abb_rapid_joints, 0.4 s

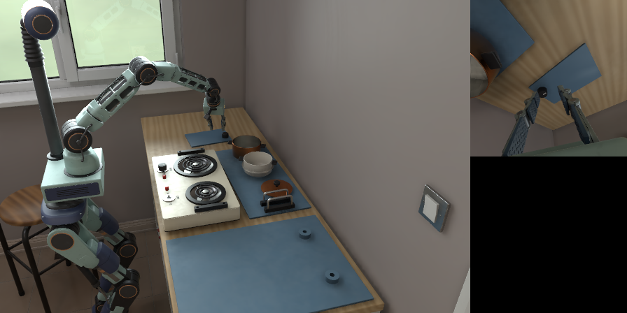R joints -11 48 13 73 16 44 -60, 650 310 104, 16 42 -89, -93 36 1, 47. Torso joints 353. Base. Camera 268 -1572 1009, 21 84 -49, 97 -25 0
MoveAbsJ [-10.7,47.5,13.2,73.1,16.1,44.0,-60.5], vmax, fine, tool0;
g_MoveTo 46.7;
Set_torso [352.6];
Set_base [0.0,0.0,0.0];

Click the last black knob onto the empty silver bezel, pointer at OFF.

MoveAbsJ [-17.1,59.0,9.7,55.8,14.6,45.5,-51.9], vmax, fine, tool0;
Set_base [0.0,-0.1,0.0];
